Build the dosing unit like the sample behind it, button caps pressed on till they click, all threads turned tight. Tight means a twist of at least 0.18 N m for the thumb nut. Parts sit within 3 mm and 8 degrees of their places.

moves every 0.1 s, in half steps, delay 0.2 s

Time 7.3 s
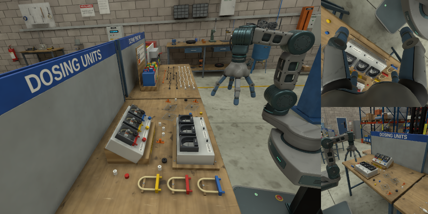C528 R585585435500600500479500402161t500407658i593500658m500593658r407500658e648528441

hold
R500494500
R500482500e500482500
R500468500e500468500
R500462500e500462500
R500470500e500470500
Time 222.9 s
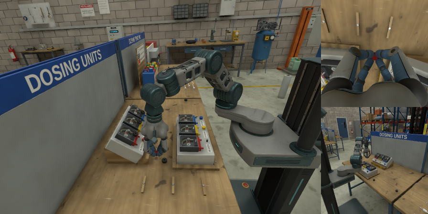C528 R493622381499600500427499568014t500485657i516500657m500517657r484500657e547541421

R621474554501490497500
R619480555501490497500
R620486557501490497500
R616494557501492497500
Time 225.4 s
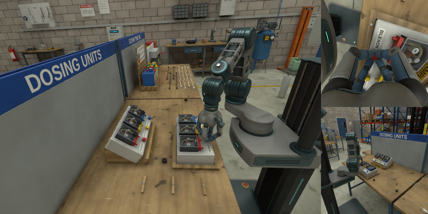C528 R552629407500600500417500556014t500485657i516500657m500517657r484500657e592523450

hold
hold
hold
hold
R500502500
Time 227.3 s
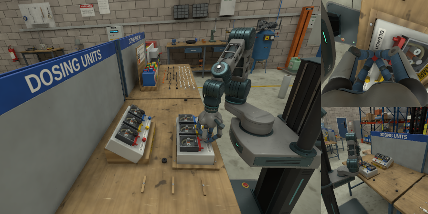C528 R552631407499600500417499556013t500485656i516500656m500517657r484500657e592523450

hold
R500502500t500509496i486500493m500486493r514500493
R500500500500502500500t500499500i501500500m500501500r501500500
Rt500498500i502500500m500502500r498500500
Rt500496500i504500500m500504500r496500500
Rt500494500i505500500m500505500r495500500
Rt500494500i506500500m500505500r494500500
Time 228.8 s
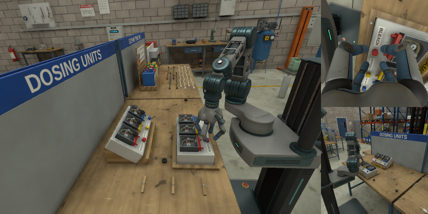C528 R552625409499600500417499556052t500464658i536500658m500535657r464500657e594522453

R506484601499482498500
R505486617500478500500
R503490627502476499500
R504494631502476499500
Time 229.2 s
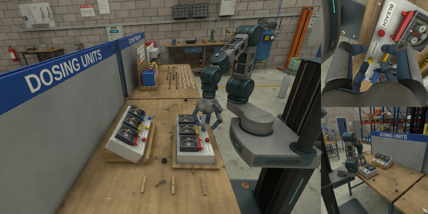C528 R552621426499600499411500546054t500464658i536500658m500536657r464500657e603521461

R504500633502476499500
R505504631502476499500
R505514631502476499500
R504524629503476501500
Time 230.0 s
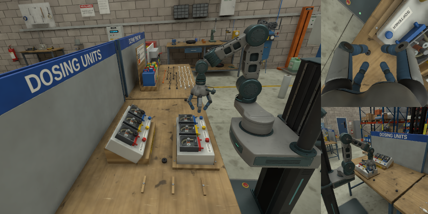C528 R554626479500600498401500513054t500464658i536500658m500536657r464500657e614521465

R500564525e460518523
R497548508
R498526501
hold
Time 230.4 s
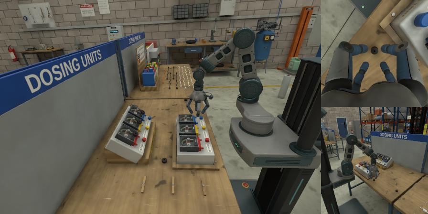C528 R555640489500600499400500507054t500464658i536500658m500536657r464500657e604524471

hold
hold
R499514498t500506500i494500500m500495500r505500500
R499528498502500499500
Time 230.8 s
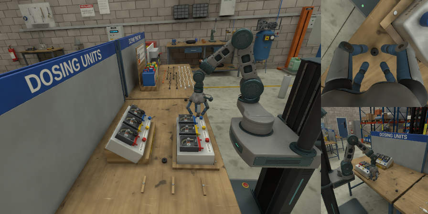C528 R555642489500600499400500507054t500464658i536500658m500536657r464500657e602525472

R499532498t500506500r505500500
R499530498t500506500i494500500m500495500r505500500
R500522500t500506500i494500500m500495500r505500500
R500512500t500506500i494500500m500495500r505500500
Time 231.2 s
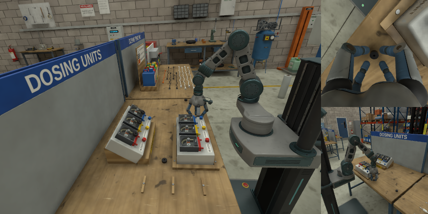C528 R554648489500600500400500507043t500470658i531500658m500532657r468500657e598526473

Rt500506500i494500500m500495500r505500500
Rt500506500i494500500m500495500r505500500
Rt500506500i494500500m500495500r505500500
Rt500506500i494500500m500495500r505500500
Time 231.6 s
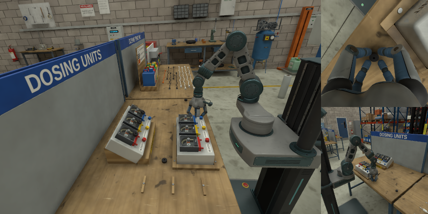C528 R555650489500600500400500507030t500478658i524500658m500526657r474500657e595527473

Rt500506500i494500500m500495500r505500500
Rt500501500i494500500m500500499r502500500
Rt500504497i494500497m500494497r505500497
Rt500510494i487500492m500486493r513500493
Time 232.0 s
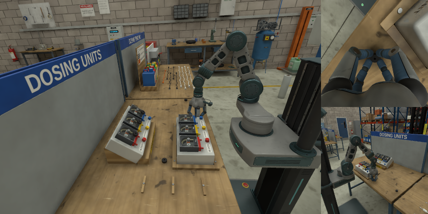C528 R555650489500600500400500507021t500483659i519500658m500523658r478500658e595527473

R500498500t500515492i480500488m500478490r521500489
R500484500i479500488m500478489r521500489
R499466498500498500500
R495442491500488500500
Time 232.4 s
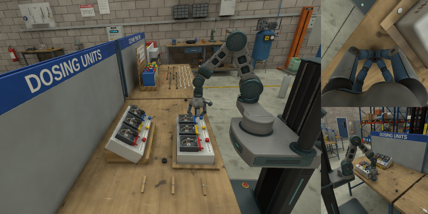C528 R555649489500600500400500507019t500484657i517500657m500521657r479500657e596527473

R492424480500476500500
R483414459500454500500
R476412441500430500500
R471422432499416498500
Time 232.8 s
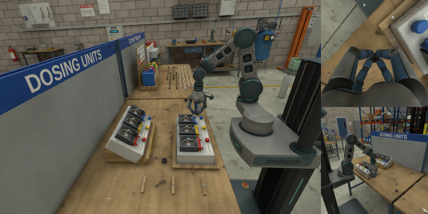C528 R553636486500600500400500494018t500484657i517500657m500521657r479500657e604524470

R471434427499412498500
R470446425499412498500
R468454426500412500500
R470466430500418500500
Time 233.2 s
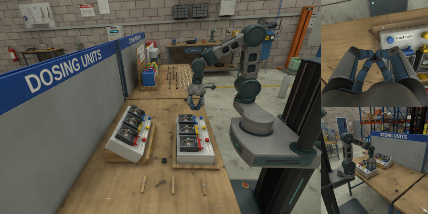C528 R548620471500600500421500439018t500484657i517500657m500521657r479500657e611521465

R474480437500426500500
R480496449499440498500
R485510463498454501500
R491524478498472501500
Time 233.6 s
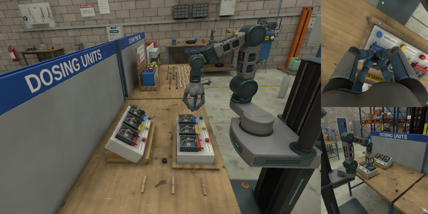C528 R542614457500600501467501405018t500484657i517500657m500521657r479500657e609521464

R496530488500488500500
R498522496500496500500
hold
hold
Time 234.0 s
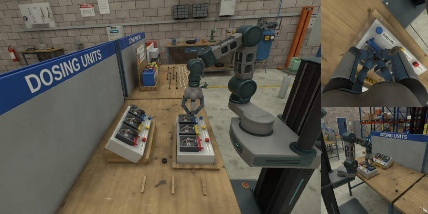C528 R540619453500600500485500401018t500484657i517500657m500521657r480500657e604521463

hold
hold
R498502501
R498506501
R498510501
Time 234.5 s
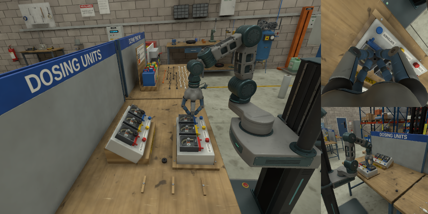C528 R540619453499600500485500401018t500484657i517500657m500521657r480500657e604521463

R500510500
R500510500
R500512500
R500510500
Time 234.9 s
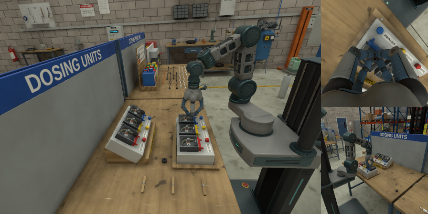C528 R540621453499600500485500401018t500484657i517500657m500521657r480500657e603521463

hold
hold
hold
R501500497499548498500
R501500497499594498500t500512494i481501489m499480490r519501490
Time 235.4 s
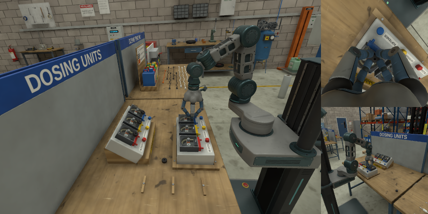C528 R540623453499600500485500401018t500484657i517500657m500521657r480500657e602522462

R501500497500614500500
R500498496502616499500m499481490r518501491
R500500496500616500500i482501490m499481490r518501491
R498500496500616500500t500511494i482501490m499482490r518501491
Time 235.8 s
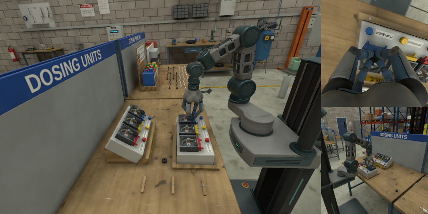C528 R540623453500600500436500423019t500484657i517500657m500521657r479500657e602521462

R498498496500616500500i482501490m499482491r518501491
R498500496500616500500i482501490m499482491r518501491
R498500496500614500500
R496498497500614500500
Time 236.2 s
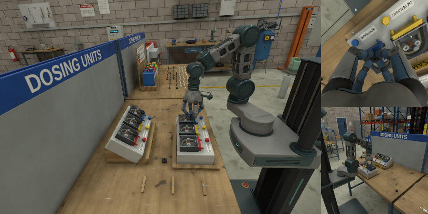C528 R540623452500600500400500497019t500484657i517500657m500521657r479500657e601521462

R496500497500616500500e499504503
R497500499500616500500
R497498499501616502500
R496500500500616500500
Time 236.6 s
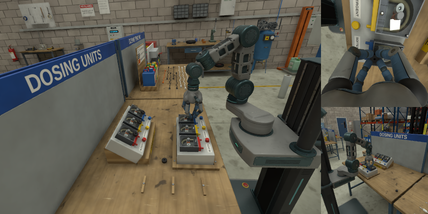C528 R539623452501600500432500573019t500484657i517500657m500521657r479500657e601521462

R496500502500616500500t500511495i483501490m499482491r518501491
R496500502500616500500i483501490m499482491r518501491
R496500502500616500500i483501490m499482491r518501491
R499498503501616502500i483501491m499482491r518501491
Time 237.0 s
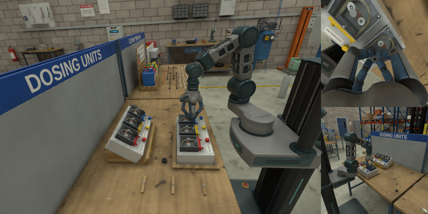C528 R539623452501600500510500600019t500484657i517500657m500521657r479500657e600522462

R499498503501616502500i483501491m499482491r518501491
R499500503500608500500i483501491m499482491r518501491
R499500503500568500500i482501491m498482491r517501491
Ri482501491m498482491r518501491
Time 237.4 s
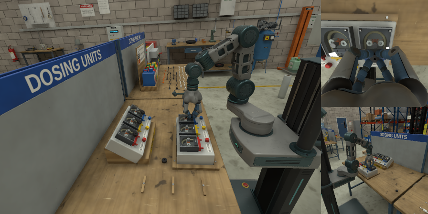C528 R538623453500600500581500558019t500484657i517500657m500521657r479500657e600522462

R500498500500504500500i483501491m498482491r518501491e504506503
Ri483501490m498482491r518501491e504506503
Ri482501490m498482491r518501491
Ri482501490m498482491r518501491
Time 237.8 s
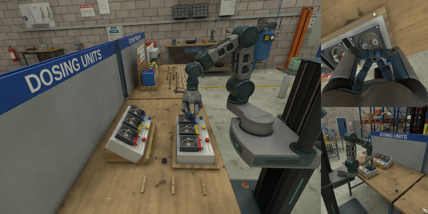C528 R538623453501600500595499531019t500484657i517500657m500521657r479500657e600522462

Rt500508496i487501493m499486493r513501493
R500500500501500502500t500503499i495500498m500495498r505500498
R500498500501498502500t500499500i501500500m500501500r499500500
R502492499501484502500t500497500i503500500m500503500r497500500
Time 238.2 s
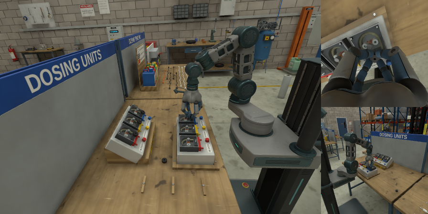C528 R538623453500600500595500531019t500484657i517500657m500521657r479500657e600522462

R505488497502466499500t500495500i504500500m500504500r496500500
R505488497502434499500
R502494499500404500500t500498500m500501500r499500500
R500498500499390498500t500497500i503500500m500498500r501500500
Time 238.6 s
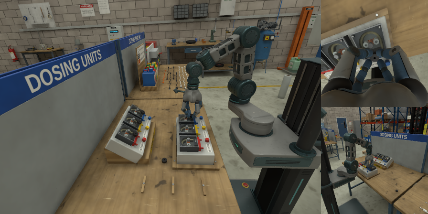C528 R539622453500600501590500543025t500480657i520500658m500524657r476500657e602522462

R500500500499386498500
R500500500500386500500
R500500500500388500500
R500500500502388499500
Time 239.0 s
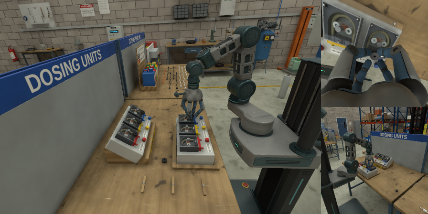C528 R539621453500600500536500593029t500477658i523500658m500524657r476500657e602522462

R500500500502388499500m500501500
R500500500500386500500
R500500500499386498500
R500500500500388500500
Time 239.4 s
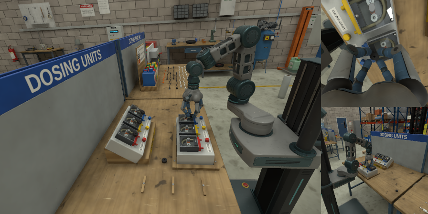C528 R539621453500600501456499590029t500476658i524500658m500524657r476500657e602522462

R498500501500388500500
R500500500500388500500
R500500500502388499500
R500500500502386499500
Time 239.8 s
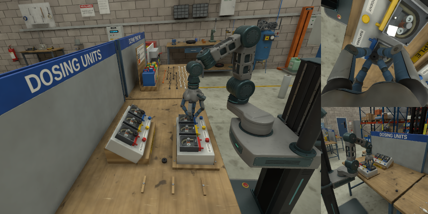C528 R539621453500600500404500528030t500476658i524500658m500525657r476500657e602522462

R500500500500386500500
R500500500500388500500
R500500500502388499500
R500500500502388499500
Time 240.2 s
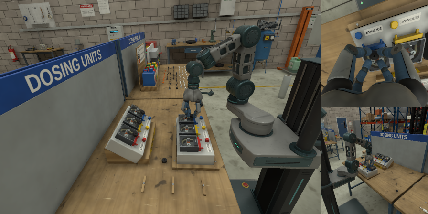C528 R539621453500600500414500448030t500476658i524500658m500525657r476500657e602522462

R500500500500388500500
R500500500500386500500
R500500500502386499500
R500500500502388499500
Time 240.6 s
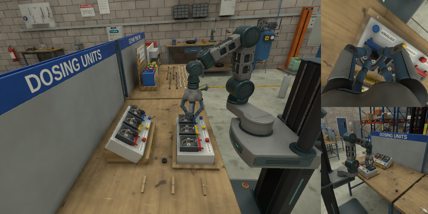C528 R539621453500600500480500402030t500476658i524500658m500525657r476500657e602522462

R500500500500388500500
R500500500500388500500
R500500500500388500500
R500502500500386500500
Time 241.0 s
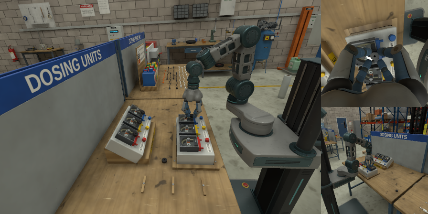C528 R539621453500600500559500419030t500476658i524500658m500525657r476500657e602522462

R500504500500394500500
R500504500500434500500
R500502500500474500500
hold
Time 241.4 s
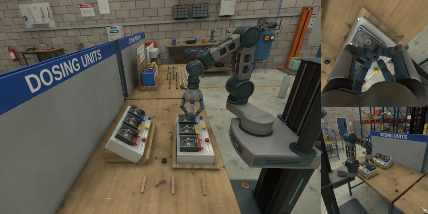C528 R539621453500600500599500487030t500476658i524500658m500525657r476500657e602522462

hold
R500504500502508499500t500505500i495500500m500496500r504500500
R500506500502514499500
R500506500500514500500t500505500i495500500m500496500r504500500
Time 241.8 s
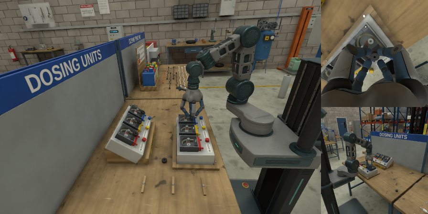C528 R539622453500600500600500498030t500476657i524500658m500525657r476500657e602522462

R502502499500520500500t500500499i499500500m500498500r499500500
R502500499500554500500t500504498i493500497m500494497r506500497
R500502500500592500500t500509496i486500493m500487494r513500494
R500500500500610500500t500513494i481500490m500483491r518500491
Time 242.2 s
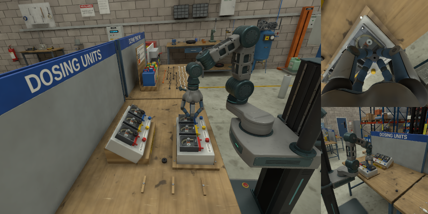C528 R539622453500600501599500487023t500480658i521500658m500522658r479500658e601522462

R500500500500614500500r516500492
R500500500500614500500
R500498500501614502500t500510495
R500498500501614502500e503504505
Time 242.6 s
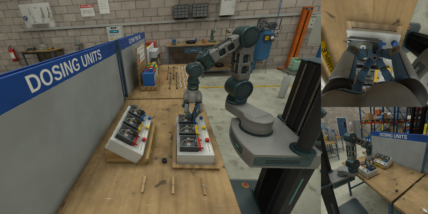C528 R539623453500600500564500424019t500482657i519500657m500519656r481500656e601522462

R500500500500614500500
R500498500498614501500
R499500498500614500500
R500498500500614500500
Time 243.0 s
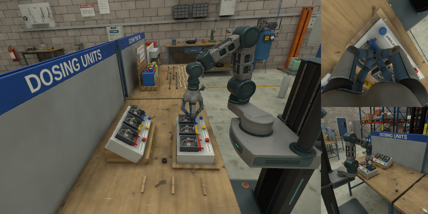C528 R539623453500600501487501401019t500482657i519500657m500519656r481500656e601522462

R500498500500612500500
R499500498500612500500
R500498500501614502500
R500498500501614502500
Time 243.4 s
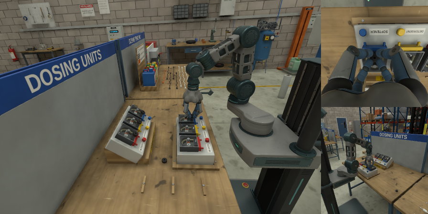C528 R539623453501600501418501443019t500482657i519500657m500519656r481500656e601522462

R500500500500614500500
R498500501498614501500
R498498501498614501500
R500498500501614502500
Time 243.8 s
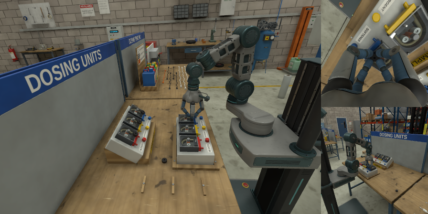C528 R539623453500600501403500523019t500482657i519500657m500519656r481500656e601522462

R500500500500614500500
R500500500500614500500
R500498500500614500500
R500498500500614500500e501504506
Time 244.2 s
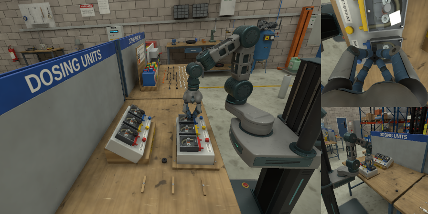C528 R539623453500600500451500587019t500482656i519500657m500519656r481500656e601522462

R500500500501614502500
R500498500501614502500
R500500500500614500500
R500498500500612500500
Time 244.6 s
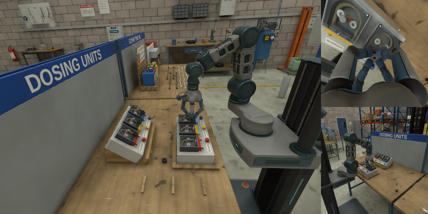C528 R539623453500600500532500595019t500481657i519500657m500519656r481500656e601522462

R500498500500606500500
R500500500500568500500
hold
R500498500500504500500t500508496i485500492m500488494r513500493
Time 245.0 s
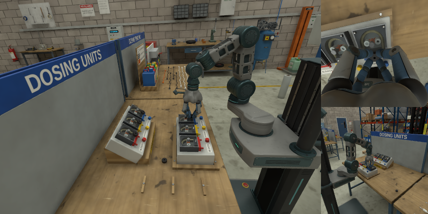C528 R539623453500600500591499542019t500482656i519500657m500519656r481500656e601522462

Rt500506497i488500494m500491496r510500495
hold
hold
hold
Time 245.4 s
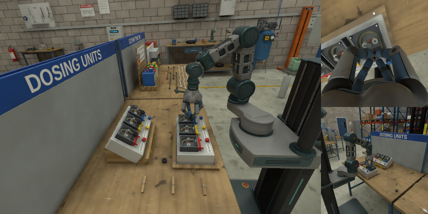C528 R539623453500600500595500531019t500481656i519500657m500520656r481500656e601522462

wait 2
R502496499
hold
R500498500
hold
Rt500503499i494500497m500495498r505500498
Rt500499500i501500500m500499500r501500500
R502494499501492502500t500498500i502500500m500502500r498500500
R503488501501476502500t500497500i502500500m500503500r497500500
R501488502500450500500
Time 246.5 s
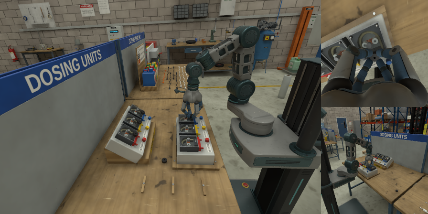C528 R539623453500600500595500532022t500480657i520500657m500520657r480500657e601522462

R500492500500418500500i502500500m500501500r499500500
R499496498500396500500t500499500i502500500m500501500r499500500
R500500500500388500500t500499500i502500500r499500500
R500500500502386499500t500498500
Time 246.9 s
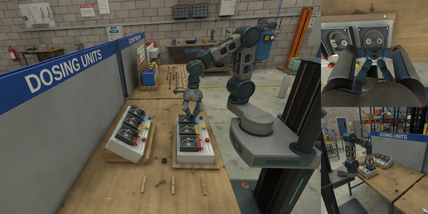C528 R539621453499600500571500570026t500478657i522500657m500523657r478500657e603522462

R500500500502386499500i501500500m500501500r499500500
R500500500500386500500t500499501r499500501
R500500500499388498500m500501501
R500500500500388500500
